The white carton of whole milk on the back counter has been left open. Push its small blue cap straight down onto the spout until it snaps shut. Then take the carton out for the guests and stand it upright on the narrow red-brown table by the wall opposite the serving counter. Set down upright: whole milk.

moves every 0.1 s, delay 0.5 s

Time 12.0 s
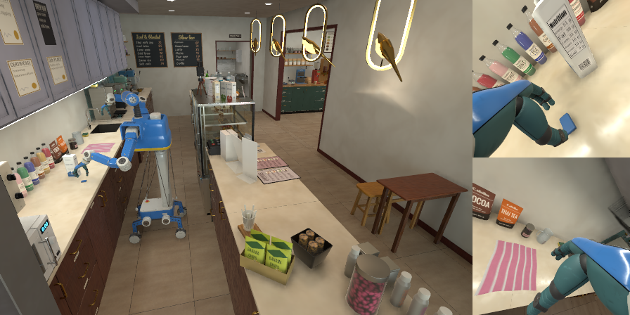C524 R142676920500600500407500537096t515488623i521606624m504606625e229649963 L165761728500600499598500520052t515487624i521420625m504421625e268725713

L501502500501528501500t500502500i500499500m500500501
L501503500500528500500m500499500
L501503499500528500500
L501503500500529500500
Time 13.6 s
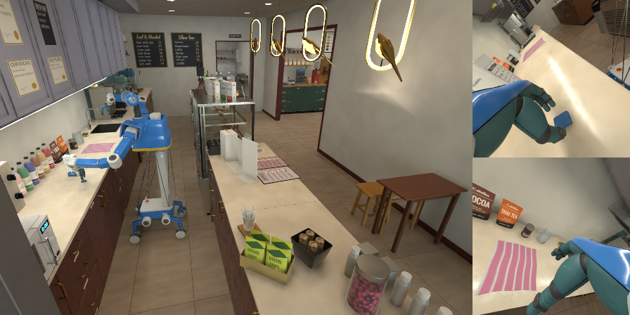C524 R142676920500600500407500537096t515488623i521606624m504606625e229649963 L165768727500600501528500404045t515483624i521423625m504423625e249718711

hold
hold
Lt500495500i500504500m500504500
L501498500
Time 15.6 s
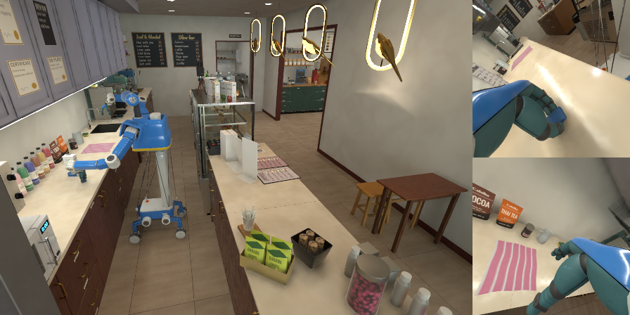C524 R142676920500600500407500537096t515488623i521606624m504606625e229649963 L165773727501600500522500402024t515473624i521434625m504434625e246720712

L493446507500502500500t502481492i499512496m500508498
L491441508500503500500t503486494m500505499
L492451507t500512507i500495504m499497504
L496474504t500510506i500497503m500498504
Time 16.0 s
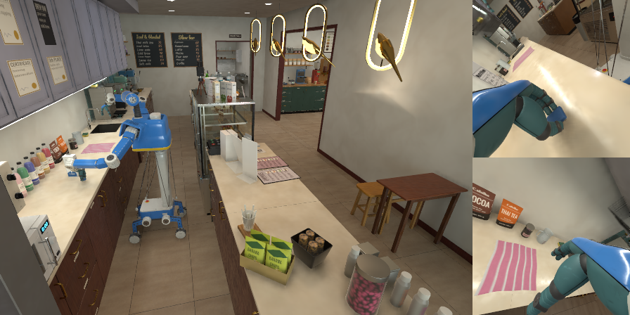C524 R142676920500600500407500537096t515488623i521606624m504606625e229649963 L164765728500600500521500402001t516458619i521445622m505440623e246717711

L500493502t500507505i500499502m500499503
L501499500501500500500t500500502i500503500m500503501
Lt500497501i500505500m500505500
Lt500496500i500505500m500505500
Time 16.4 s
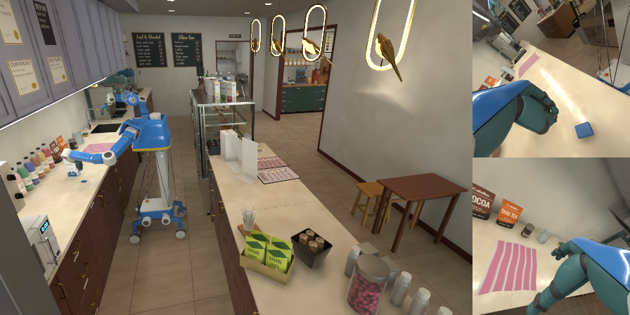C524 R142676920500600500407500537096t515488623i521606624m504606625e229649963 L160743731500600499518500402000t516456621i521444624m504445623e241710709

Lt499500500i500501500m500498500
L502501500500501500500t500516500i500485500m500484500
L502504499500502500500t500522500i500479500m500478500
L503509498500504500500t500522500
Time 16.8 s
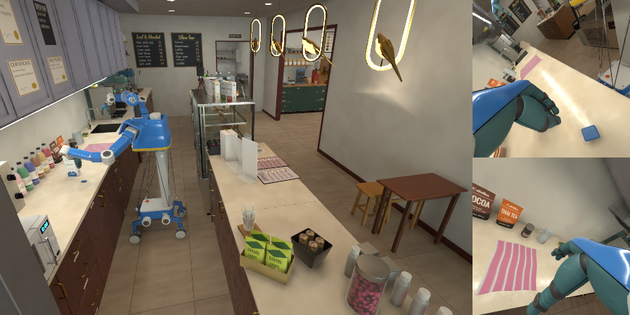C524 R143676920500600500407500537096t515488623i521606624m504606625e229649963 L160742731500600500518500402000t515459625i521446625m504447625e240709709

L504515498500506500500i500488500m500487500
L505519498500508500500
L505520497500508500500
L505520496499508500500m500499500
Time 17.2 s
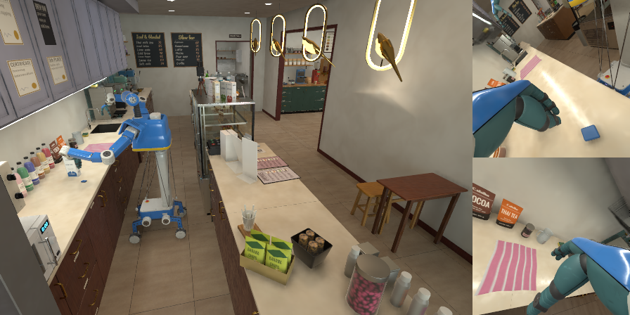C524 R142676920500600500407500537096t515488623i521606624m504606625e229649963 L160743731500600500516500401019t515470625i521436626m504436625e240709709

L506520496499508500500
L506520497500508500500
L505520497500508500500
L505520497500508500500
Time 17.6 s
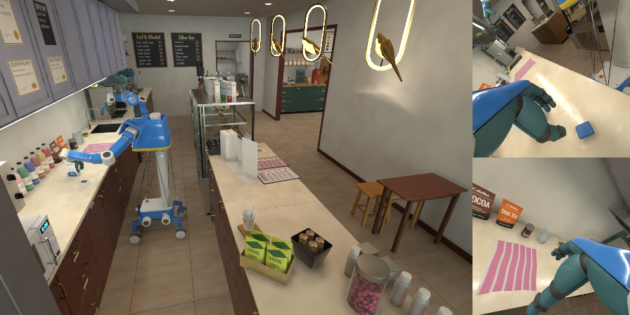C524 R142676920500600500407500537096t515488623i521606624m504606625e229649963 L162752729500600501505501400045t515483625i521424626m504423625e239712711

L504520497500507500500
L504520498500505500500
L503519499499503500500
L502517500
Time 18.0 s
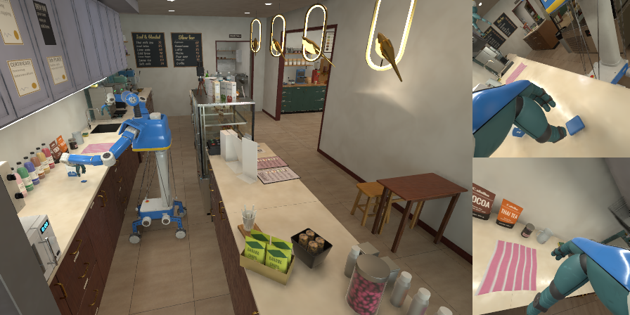C524 R143676920500600500407500537096t515488623i521606624m504606625e229649963 L164761728500600500494500400045t515483625i521424626m504423625e238714712

L501513500500501501500
L501509500
L501505500
L501502500
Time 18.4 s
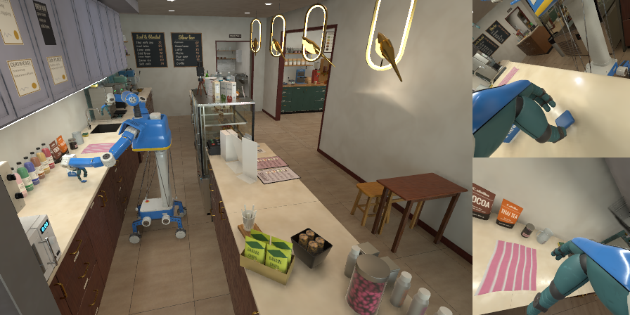C524 R142676920500600500407500537096t515488623i521606624m504606625e229649963 L165770727500600500487500401045t515483625i521424626m504423625e237717714

hold
hold
Li499499500
hold
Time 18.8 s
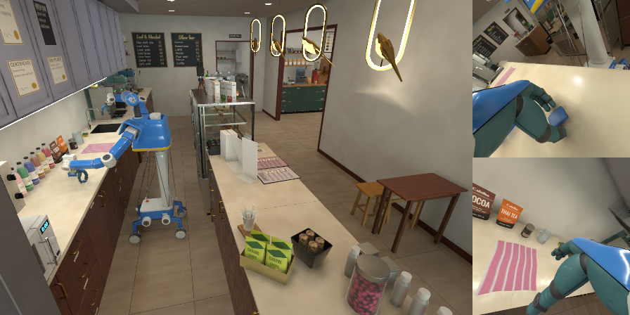C524 R142676920500600500407500537096t515488623i521606624m504606625e229649963 L165773727500600500486500401045t515483625i521424626m504423625e237719715

Lt500494500i500505500m500505500
L501499500
Li500506500m500505500
L501499500t500495500i500506500m500505500
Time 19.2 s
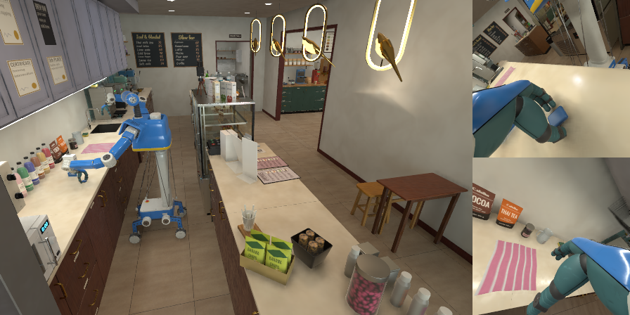C524 R143676920500600500407500537096t515488623i521606624m504606625e229649963 L165773727500600500486500401045t515483625i521424626m504423625e237719715

Lt500495500i500506500m500505500
Lt500495500i500506500m500505500
Lt500494500i500506500m500505500
Lt500499500i500501500m500505500
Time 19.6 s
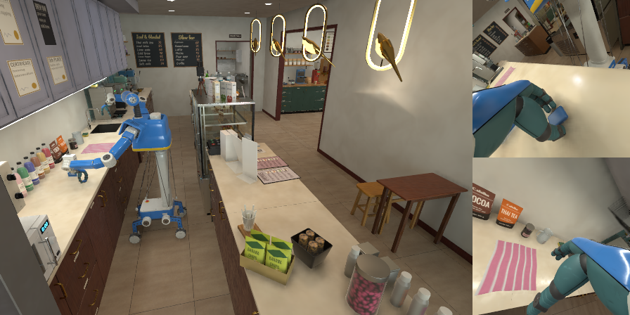C524 R143676920500600500407500537096t515488623i521606624m504606625e229649963 L165773727500600500486500401037t515479625i521428626m504428625e237719715

Lm500502500
Lt501487497i500508498m500503499
Lt503474492i499517495m500506497
Lt504463485i499524491m500511495
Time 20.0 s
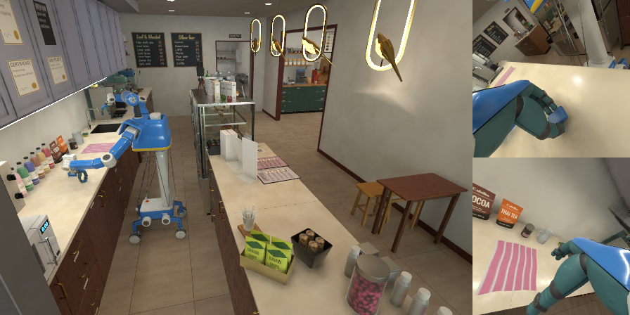C524 R143676920500600500407500537096t515488623i521606624m504606625e229649963 L165773727500600500486500401028t515476625i521434626m504433625e237719715

Lt504464485
Lt504464486i498524490m501512495
Lt504465486
hold
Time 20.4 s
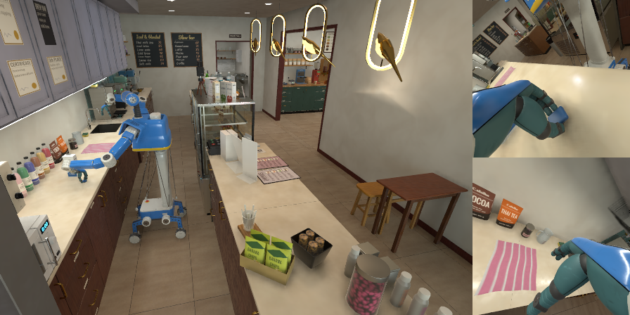C524 R142676920500600500407500537096t515488623i521606624m504606625e229649963 L165773727500600500486500401025t515475625i521435626m504435625e237719715

hold
hold
hold
L501499501
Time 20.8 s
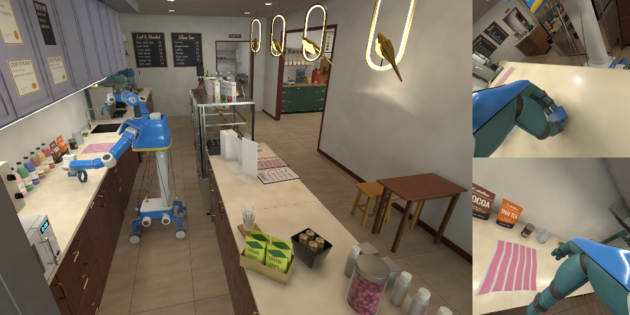C524 R143676920500600500407500537096t515488623i521606624m504606625e229649963 L165773727500600500486500401024t515474624i518435625m505435625e237719715

hold
hold
L500493500
L500485501
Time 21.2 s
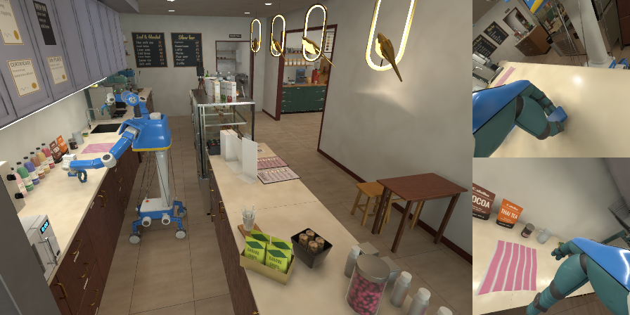C524 R143676920500600500407500537096t515488623i521606624m504606625e229649963 L165773727500600500486500401024t515474624i518435625m505435625e237719715

L498472503500499500500
L496461505500498500500
L493449506499497500500
L491444508500497500500
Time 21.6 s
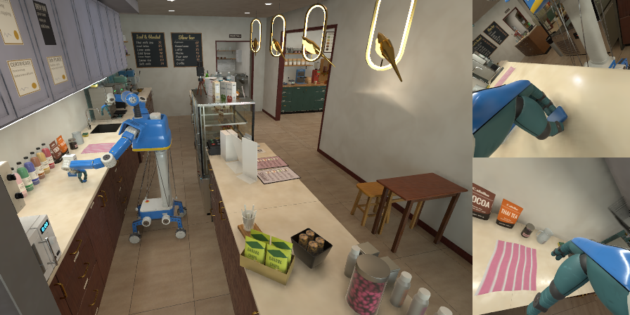C524 R142676920500600500407500537096t515488623i521606624m504606625e229649963 L165773727500600500486500401024t515474625i518435625m505435625e237719715

L490440508500496499500t503464486i502525490m500511496e488477495
L490440509500496499500e487471494
L490440509500496500500e487467494
L490441509501496500500e486469497
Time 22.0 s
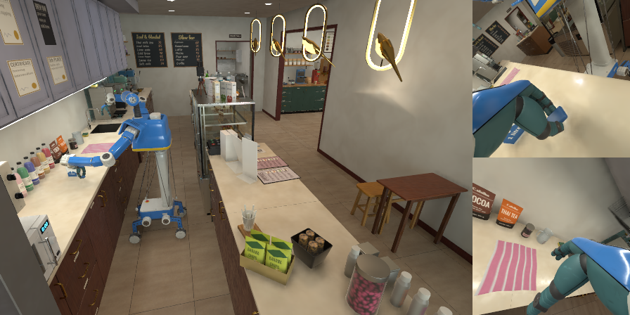C524 R143676920500600500407500537096t515488623i521606624m504606625e229649963 L163758729500600500489500401024t515474625i517435625m505435625e236714713

L489445510501496500500e484468499
L486448512500497500500e481472504
L480457518500497500500t502464485i504526490m500510496e474477510
L472468524500496500500
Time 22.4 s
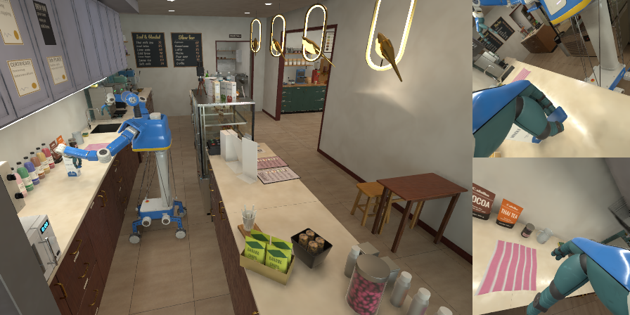C524 R142676920500600500407500537096t515488623i521606624m504606625e229649963 L158731733500600499495499400024t515474625i516435625m504436625e231703711

L464480530500496500500
L459488534500497501500i496521492m501513495
L460493533500497501500t507464486i494518493
L466494529500497501500
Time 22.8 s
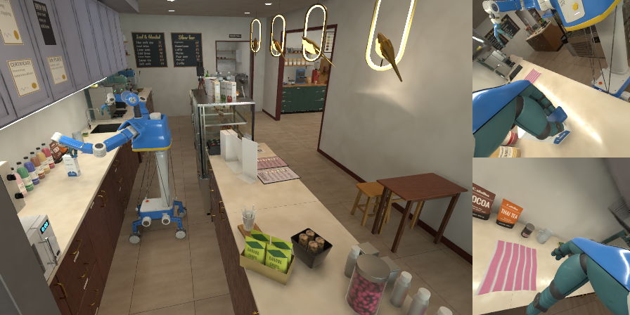C524 R143676920499600500407499537096t515488623i521606624m504606625e229649963 L152713737501600500499500400024t514474625i518435625m504436625e223691712

L476495521t509465486i498521491m501515494
L486497513500499501500
L494498505
Lt509464486m500514494
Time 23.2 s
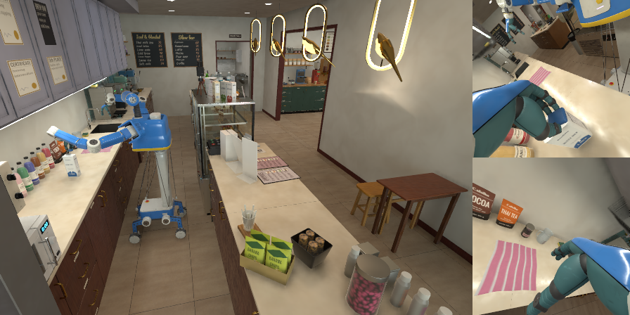C524 R142676920500600500407500537096t515488623i521606624m504606625e229649963 L135707750501600500504500400024t509474624i522437626m504433626e208687722

hold
hold
hold
hold
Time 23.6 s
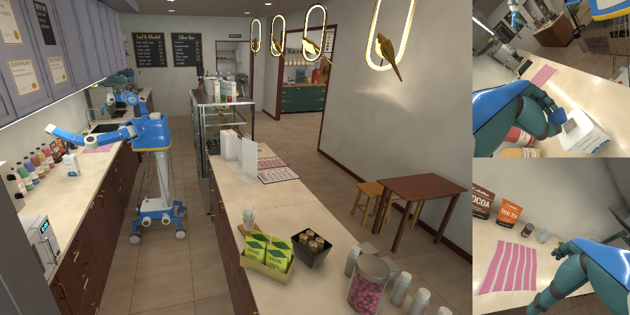C524 R142677920500600500407500537096t515488623i521606624m504606625e229649963 L128706757500600500506500400024t510474624i522437626m504433626e202685729

Lt508464485i498522491m501512495
hold
L503498499
hold
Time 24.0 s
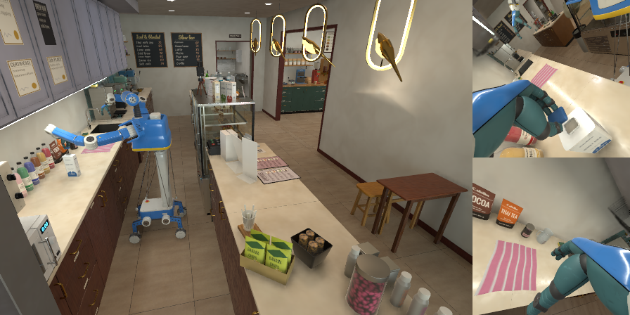C524 R142676920500600500407500537096t515488623i521606624m504606625e229649963 L127706756500600500506500400024t513474624i522436626m503434625e202685729

hold
L501499500
hold
L501502500500499500500
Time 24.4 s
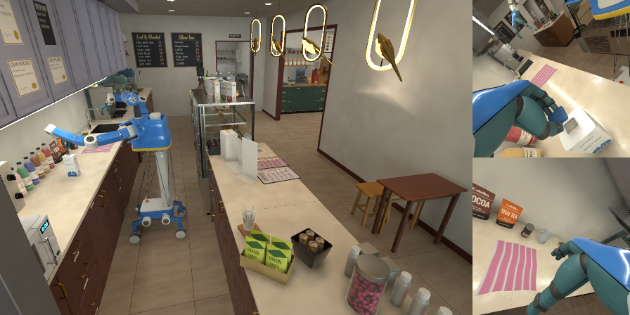C524 R142676920500600500407500537096t515488623i521606624m504606625e229649963 L128706756500600500506500400024t514474624i522436626m504435625e202685729

L500507499
L499515498500498500500
L499522497500497500500
L499523498
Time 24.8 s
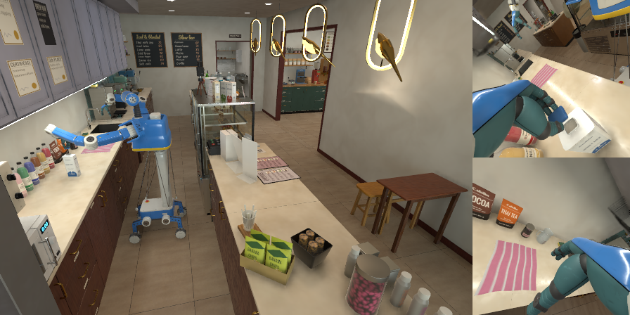C524 R142676920500600500407500537096t515488623i521606624m504606625e229649963 L128706756500600500506500400024t515474624i523436626m504435625e202685729

L500519499t506465486i497524490
L501513500
L502506500
L502502500
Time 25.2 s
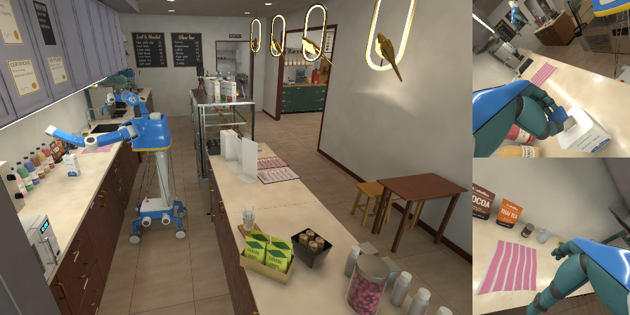C524 R142676920500600500407500537096t515488623i521606624m504606625e229649963 L127714756500600500510500400024t515474624i523436626m504435625e203688728

Lt503464486i503525490m501509497
hold
Lt501464486i501525490
Li496523491m500510496
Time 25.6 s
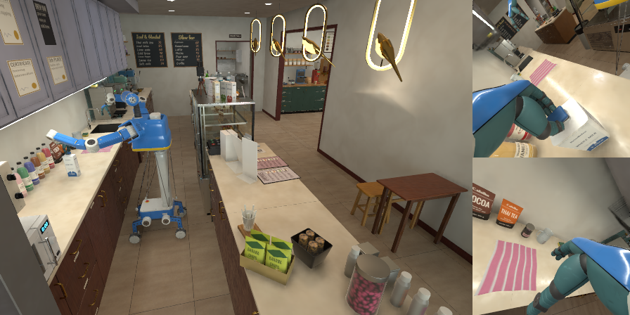C524 R142676920500600500407500537096t515488623i521606624m504606625e229649963 L127719756500600500510500400023t517474625i517435625m504436624e203691728

L501500499
L500499499
L499499498
hold
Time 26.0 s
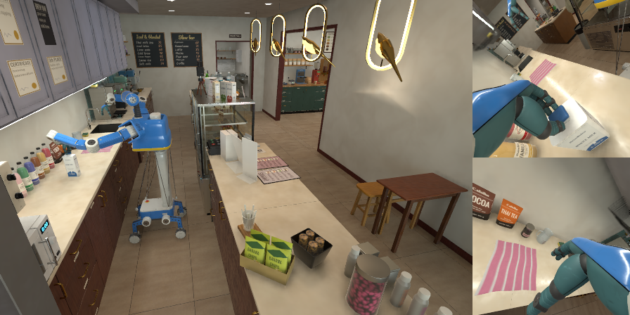C524 R142676920500600500407500537096t515488623i521606624m504606625e229649963 L127719756500600500510500400024t516474625i523436626m505435625e203691728

hold
hold
hold
L501502499
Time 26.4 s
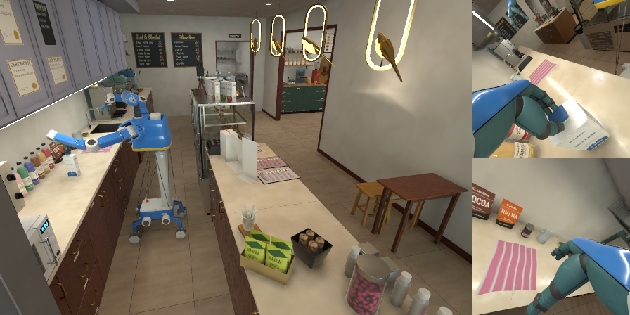C524 R143676920500600500407500537096t515488623i521606624m504606625e229649963 L127719755500600500510500400024t516474625i522435626m504435625e203691728

L501505499
L500508499
L500510499
L500512499
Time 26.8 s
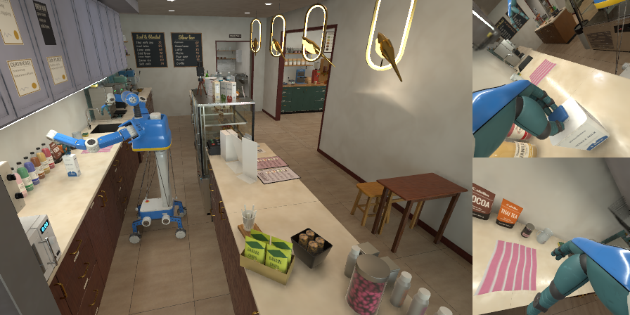C524 R143676920500600500407500537096t515488623i521606624m504606625e229649963 L126719755500600500510500400024t516474625i522435626m504435625e203691728

L499514499
L499515498
L499516498
hold
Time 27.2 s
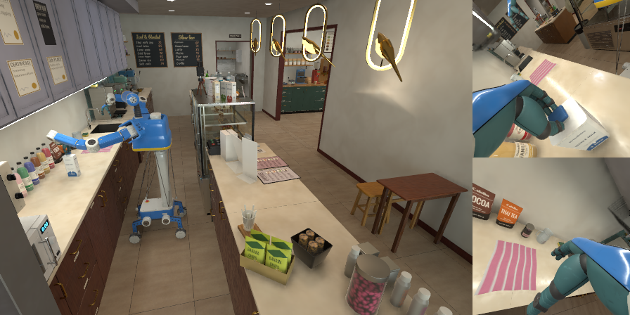C524 R143676920499600500407499537096t515488623i521606624m504606625e229649963 L127719755499600500510500400024t516474625i522436626m504435625e203691728

L499516498
L499516498
L499517498
hold
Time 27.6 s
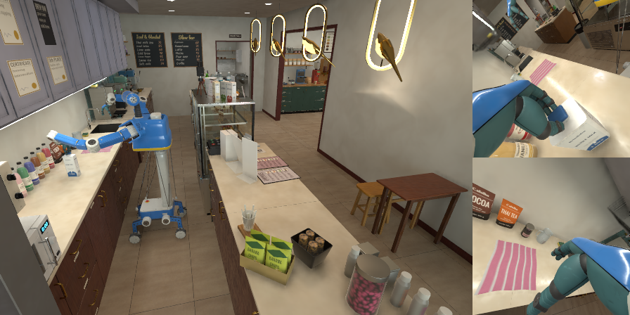C524 R143676921499600500407499537096t515488623i521606624m504606625e229649963 L127719755499600500510500400024t516474624i522436626m504435625e203692728

hold
L498501498
L499500498
L499499498
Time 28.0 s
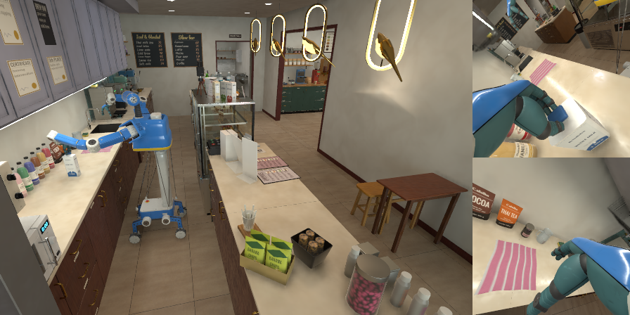C524 R143676921499600500407499537096t515488623i521606624m504606625e228649963 L127720756499600500510500400024t516474625i522436625m504435624e203692729

L501496499
L502496499
hold
hold
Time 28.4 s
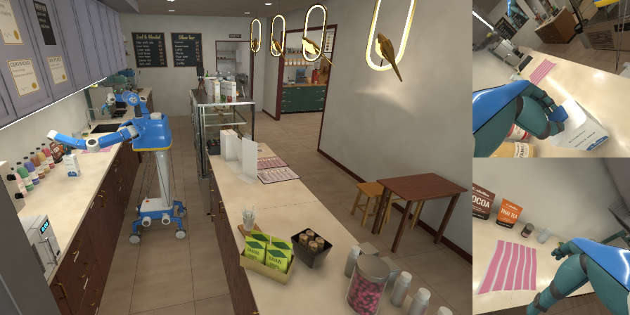C524 R142677920500600500407500537096t515488623i521606624m504606625e229649963 L126719755500600500510500400024t516474625i522436626m504435625e203692729

L502496499t501481495i499513496m500506498
L502495500t500501500i500501500m500501500
Lt500502500i500498500m500498500
Lt500503500i500496500m500496500
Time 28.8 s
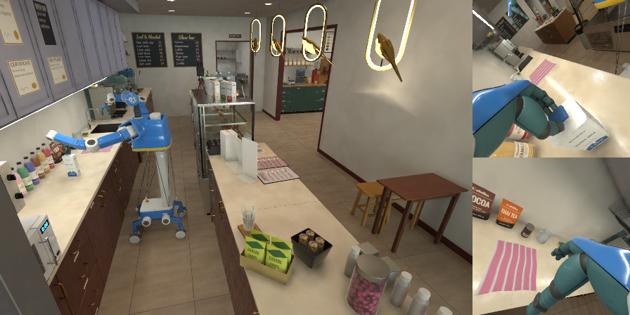C524 R142676920500600500407500537096t515488623i521606624m504606625e229649963 L126719755500600500510500400024t516474625i522435626m504435625e203691729

Lt500508499i500489499m500489499
Lt500520499i499477499m500477500
L501500499t499523499i499474499
Lt499517500i499482500m500483500
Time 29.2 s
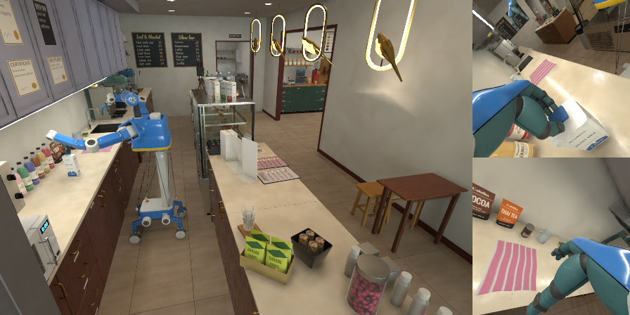C524 R142676920500600500407500537096t515488623i521606624m504606625e229649963 L126718755500600500510500400028t516477625i522433626m504433625e203691728

hold
hold
L503503499
L504507498500501500500
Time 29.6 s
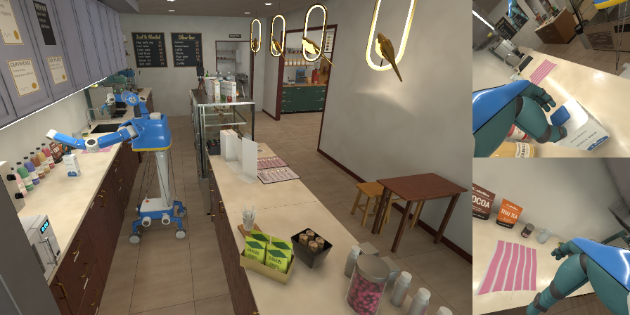C524 R142676920500600500407500537096t515488623i521606624m504606625e229649963 L126718755500600500510500400070t515496624i521410625m504412625e203691728

L504513498
L503518498
L502521499
L501520500
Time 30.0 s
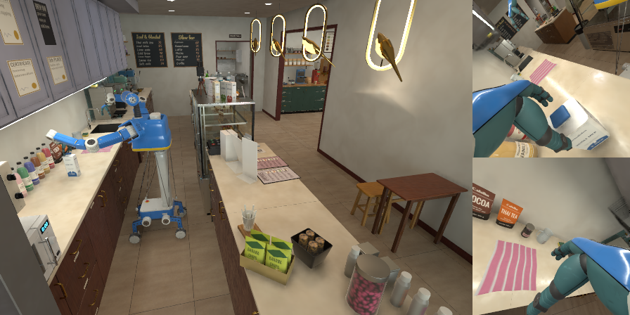C524 R142676920500600500407500537096t515488623i521606624m504606625e229649963 L127719755500600500510500400080t515501624i521406626m504407625e203691728

L501516500
L502511499
hold
L501500500
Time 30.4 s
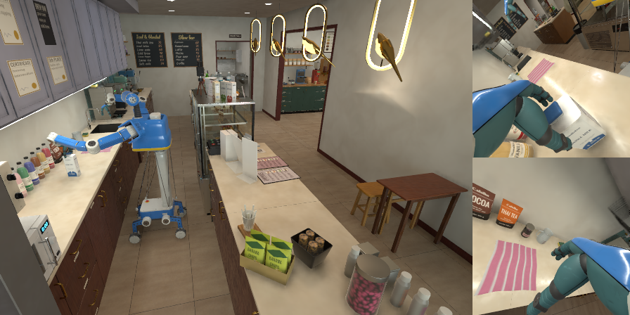C524 R142676920500600500407500537096t515488623i521606624m504606625e229649963 L127726754500600500509500400080t515501624i521406626m504407625e205695728

L501499500
hold
hold
Lt500495500i500504500m500505500
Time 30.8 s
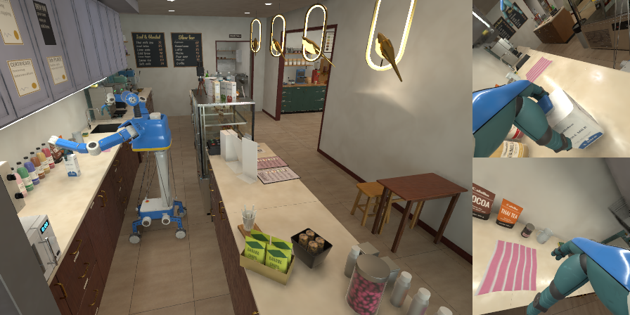C524 R142676920500600500407500537096t515488623i521606624m504606625e229649963 L127731754500600500509500400080t515501624i521406626m504407625e205698728

hold
Li500504500m500505500
Lt500496500i500504500m500505500
Lt500496500i500504500m500505500
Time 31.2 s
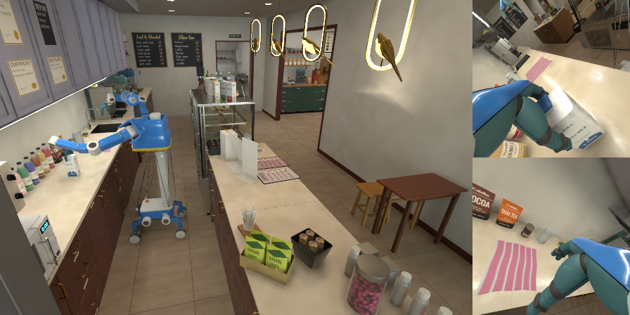C524 R142676920500600500407500537096t515488623i521606624m504606625e229649963 L127731755500600500509500400080t515501624i521406626m504407625e205698728

Lt500496500i500504500m500505500
Lt500496500i500504500m501500500
Lt500496500i500504500
L502500499t500496500i500499500m500499500
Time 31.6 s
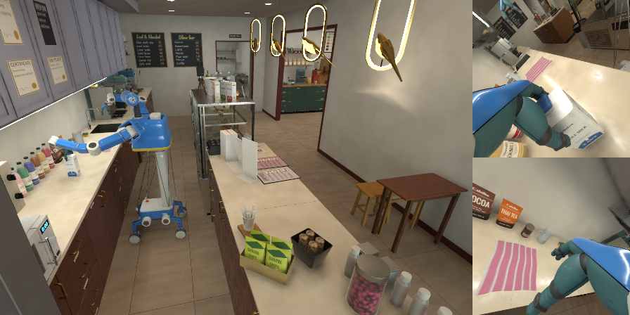C524 R142676920500600500407500537096t515488623i521606624m504606625e229649963 L127731755500600500509500400068t515495624i521411626m504413625e205698728

Lt500496500i500499500
Lt500496500
Lt500496500
Lt500496500
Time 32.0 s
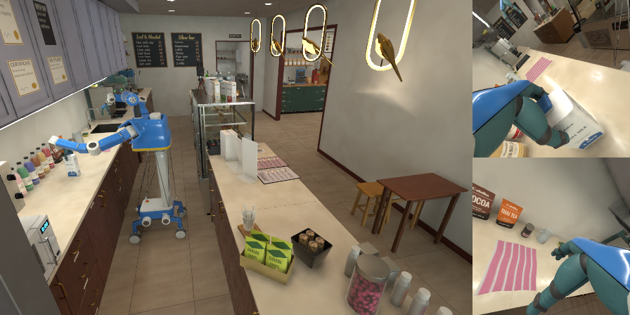C524 R142676920500600500407500537096t515488623i521606624m504606625e229649963 L127731755500600500509500400062t515491624i521414626m504414625e205698728

Lt500494500i500505500m500503500
Lt501487499i500510500m500506500
L501497500t501480497i500515499m500508499
L501494500
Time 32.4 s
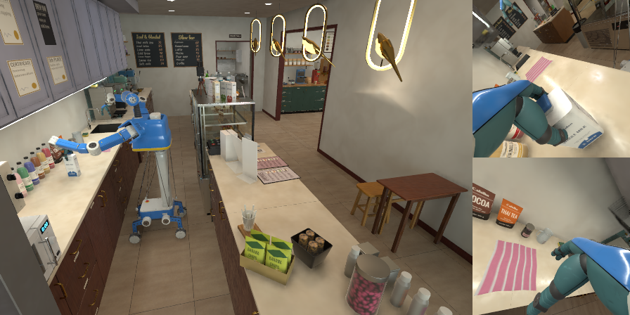C524 R142676920500600500407500537096t515488623i521606624m504606625e229649963 L127731755500600500509500400060t515487625i521413626m504413625e205698728

L502490501t501479496i500514499m500509499
L504483503500498501500i499514499
L508476510500495501500
L513471517500492501500
